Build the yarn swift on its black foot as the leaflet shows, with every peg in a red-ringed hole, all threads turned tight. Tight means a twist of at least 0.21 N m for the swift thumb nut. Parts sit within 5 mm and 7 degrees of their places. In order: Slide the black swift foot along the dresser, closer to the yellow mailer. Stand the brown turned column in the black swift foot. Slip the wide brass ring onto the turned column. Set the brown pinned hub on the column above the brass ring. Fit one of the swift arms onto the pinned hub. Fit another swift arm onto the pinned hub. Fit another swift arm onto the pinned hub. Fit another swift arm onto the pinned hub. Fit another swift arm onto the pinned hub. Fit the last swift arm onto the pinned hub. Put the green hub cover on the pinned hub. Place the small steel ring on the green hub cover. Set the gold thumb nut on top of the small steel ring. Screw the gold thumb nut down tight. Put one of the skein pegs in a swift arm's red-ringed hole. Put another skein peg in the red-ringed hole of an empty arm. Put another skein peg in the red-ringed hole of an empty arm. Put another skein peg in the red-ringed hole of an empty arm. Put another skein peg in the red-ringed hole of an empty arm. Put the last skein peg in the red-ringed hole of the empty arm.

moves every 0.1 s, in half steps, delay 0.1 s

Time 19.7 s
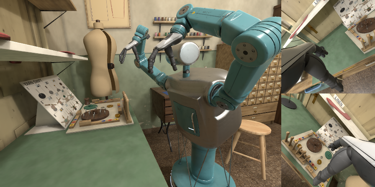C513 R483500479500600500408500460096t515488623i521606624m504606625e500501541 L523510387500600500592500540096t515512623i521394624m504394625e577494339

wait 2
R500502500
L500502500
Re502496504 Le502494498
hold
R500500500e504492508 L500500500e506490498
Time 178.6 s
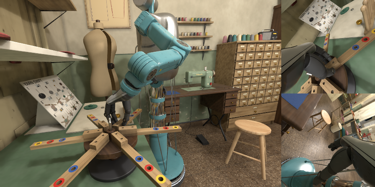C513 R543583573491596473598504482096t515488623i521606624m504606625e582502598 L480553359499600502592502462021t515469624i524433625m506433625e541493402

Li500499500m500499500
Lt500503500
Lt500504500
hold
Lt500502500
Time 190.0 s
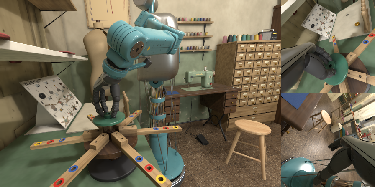C513 R543583573491596473598504482096t515488623i521606624m504606625e581501598 L474539346500600499584499445024t516472624i524432625m507433625e530482389

L500516500
L500518500
L500524500
L500526500
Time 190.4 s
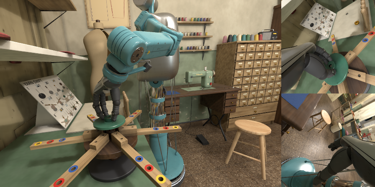C513 R543583573491596473598504482096t515488623i521606624m504606625e581501598 L474542346500600499584499446024t516472624i524432625m507433625e529483389

L500522500
L498516500t501491498i499505499m500504499
L498510502t500497500i500502500m500501500
Lt500501500i500499500m500499500
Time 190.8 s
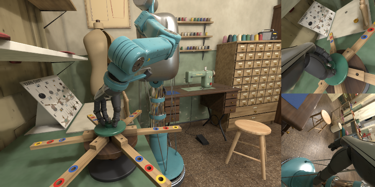C513 R543583573491596473598504482096t515488623i521606624m504606625e581501598 L474547346500600499584500445024t516472624i524433625m507433625e527485389

Lt500501500i500498500m500498500
L500500500t500501500i500497500m500497500
Lt500501500i500497500m500497500
Lt500505500i500495500m500495500
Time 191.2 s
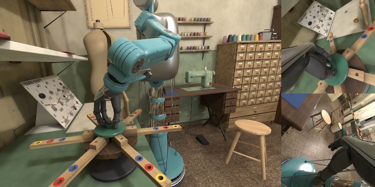C513 R543583573491596473598504482096t515488623i521606624m504606625e581501598 L474547346500600499584499445030t515475624i524430625m507431625e527485390

Lt500506500
Lm500497500
Lt500502500
L500498500m500499500
L500490500
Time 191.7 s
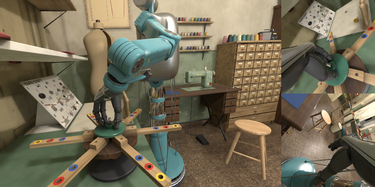C513 R543583573491596473598504482096t515488623i521606624m504606625e581501598 L474547346500600499584499445040t515481624i524426625m507426625e527485390

L500480500
L502476500
L502476500
L500484500
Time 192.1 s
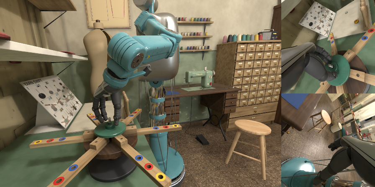C513 R543583573491596473598504482096t515488623i521606624m504606625e581501598 L474544346500600499584499445040t515481624i524426625m507426625e528484389

hold
hold
hold
Lt500501500i500498500m500501500
Lt500507501i499490502m499509497
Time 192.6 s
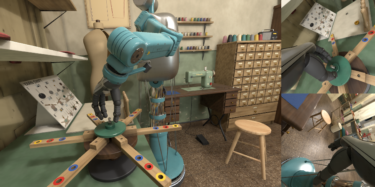C513 R543583573491596473598504482096t515488623i521606624m504606625e581501598 L474542346500600499584499445040t515481624i524426625m507426625e529483389

Lt500518501i496480501m498522480
Lt500526500i495477500m499528461
Lt500524498i494479497m501520456
Lt500515497i495488497
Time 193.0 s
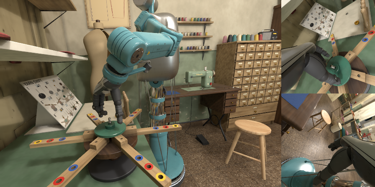C513 R543583573491596473598504482096t515488623i521606624m504606625e581501598 L474542346500600499584499445060t515502626i520403627m505453595e529483389

Lm501502490
Lm500500496
hold
hold
L496500512t500490501i499505501
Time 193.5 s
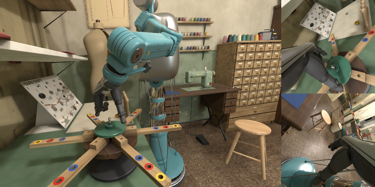C513 R543583573491596473598504482096t515488623i521606624m504606625e581501598 L474542346500600499584499445072t515512623i516395624m506456574e529483389

L491502526t500484501i499511501e518504507
L482504551500502500500t500485498i500512501e530510515
L472502575500504500500t500488493i500513495
L467504593502506500500t501488485i500513488
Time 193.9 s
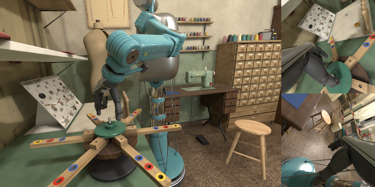C513 R543583573491596473598504482096t515488623i521606624m504606625e582502598 L470542356501600499583499444046t515494622i515410624m506456574e534485392

L461504603502506500500t501490485i501513483
L459506607502506500500t501490489i501510487
L459504609500506502500t500495495i501509494
L459506609500506502500i500503499
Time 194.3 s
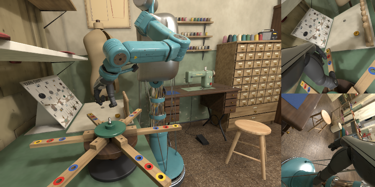C513 R543583573492596473598504482096t515488623i521606624m504606625e582502598 L462543379501600499580499441026t516482607i516425608m506456574e540490398

L459506607502506500500t500498500
L459510607502506500500t500497499i500502499m500500499
L459512607502506500500t500499500i500503500m501500500
L461516607500506500500i500501500m500500501
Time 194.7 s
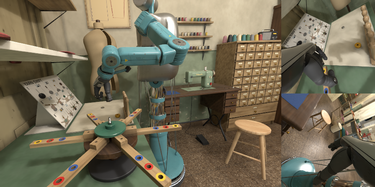C513 R543583573492596473598504482096t515488623i521606624m504606625e582502598 L454545399501600499578498438023t516479606i517428607m506456574e539493400

L461520605500506500500t500498500i500503499m500500499
L459524603502506502500t500499500i500501500m499500500
L459526603502506502500t500498499i500503499m500500499
L461530603500506500500t501499500i500499500m500500501
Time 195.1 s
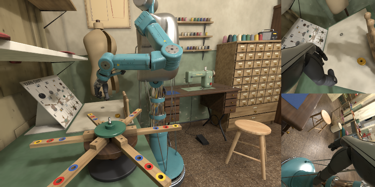C513 R543583573491596473598504482096t515488623i521606624m504606625e582502598 L446549421501600499575499434020t516478606i517430607m506456574e534498402

L463534603500506500500i500499500
L463536601500506500500
L463538601
L463540601502506500500e452548558
